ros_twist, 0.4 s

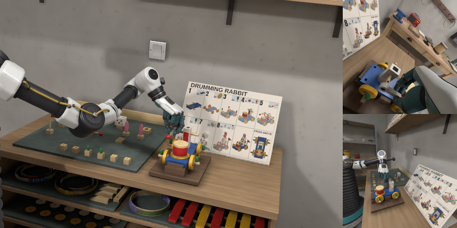R 414 -684 149, -3 -5 -100, -19 -98 5, 7, tips 15 36 124, 24 57 125, 6 58 125, -10 43 56, -22 42 51. Base. Camera -991 -846 690, 94 12 -32, 15 -98 9

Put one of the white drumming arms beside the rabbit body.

twist: {linear: {x: -0.011, y: -0.059, z: -0.002}, angular: {x: -0.03, y: -0.02, z: 0.00}}
gripper: {position: 0.000}
thumb: {thumb_x: 0.000, thumb_y: 0.000, thumb_z: 0.000}
index: {index_x: 0.000, index_y: 0.000, index_z: 0.000}
middle: {middle_x: 0.000, middle_y: 0.000, middle_z: 0.000}
ring: {ring_x: 0.000, ring_y: 0.000, ring_z: 0.000}
little: {little_x: 0.000, little_y: 0.000, little_z: 0.000}
cmd_vel: {linear: {x: 0.000, y: 0.000}, angular: {z: 0.000}}
